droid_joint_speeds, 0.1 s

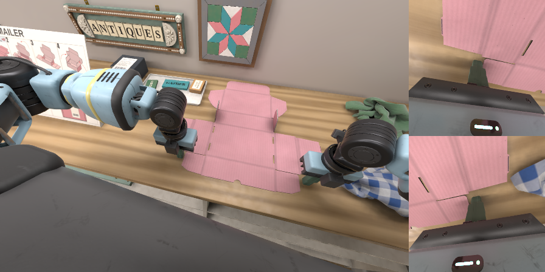R joints 109 51 -95 118 79 -82 63, 439 -219 13, 1 0 -100, 9 -100 0, 0. L joints 111 45 -98 124 79 -82 84, 405 177 14, 0 1 -100, 8 -100 -1, 0. Torso joints 394. Base. Head 18 54. Camera 188 23 468, 56 18 -81, 31 -95 0

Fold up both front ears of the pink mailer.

[-0.02, 0.00, -0.01, -0.02, -0.01, 0.02, -0.02, 1.00, -0.01, -0.01, 0.00, -0.02, -0.01, 0.01, -0.01, 1.00, 0.000, 0.000, 0.000, 0.00, 0.00, 0.00]
